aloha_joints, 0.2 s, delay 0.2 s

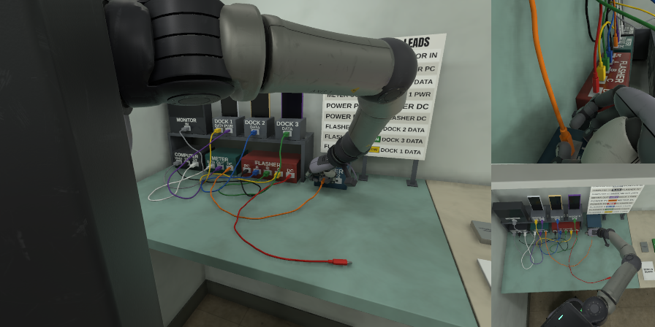R joints 73 82 67 68 -6 -28 -142, 472 -506 25, 45 -32 -83, 58 82 0, 10, tips 14 23 91, 14 55 92, 5 37 59, -8 34 52. Torso joints 809. Base. Camera -260 -170 362, 94 -13 -33, -16 -99 -5
[1.271, 1.430, 1.174, 1.188, -0.096, -0.492, -2.476, 0.13, 0.014, 0.023, 0.091, 0.014, 0.055, 0.092, 0.005, 0.037, 0.059, -0.008, 0.034, 0.052, 0.809, 0.000, 0.000, 0.000]

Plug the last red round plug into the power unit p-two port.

[1.347, 1.512, 1.156, 1.306, -0.242, -0.459, -2.361, 0.12, 0.014, 0.024, 0.091, 0.014, 0.055, 0.092, 0.005, 0.037, 0.062, -0.008, 0.034, 0.055, 0.809, 0.000, 0.000, 0.000]
